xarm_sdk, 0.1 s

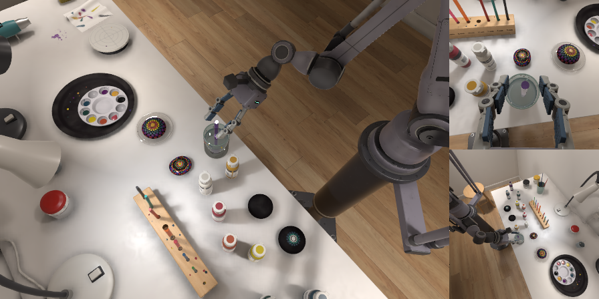R 444 -27 132, 57 42 -70, 60 -80 1, 50. Camera 399 363 762, 2 -45 -89, -99 -11 3
arm.set_servo_cartesian([443.7, -26.7, 131.5, 179.1, -45.2, 37.7])
arm.set_gripper_position(402)

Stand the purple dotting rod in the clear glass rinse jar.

arm.set_servo_cartesian([443.1, -27.2, 132.2, 179.2, -45.1, 37.7])
